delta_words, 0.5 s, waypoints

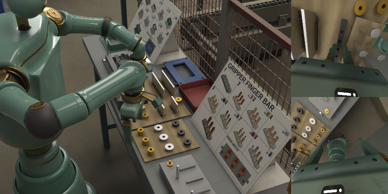R -56 821 907, -1 100 -1, -26 -1 -97, 110. L -52 993 1377, 0 100 -1, -94 0 -34, 23. Base. Camera 1041, -1 61 79, 100 2 0

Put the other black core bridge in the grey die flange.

R right 0 L down 28 away 3 ccw 1 B500500500
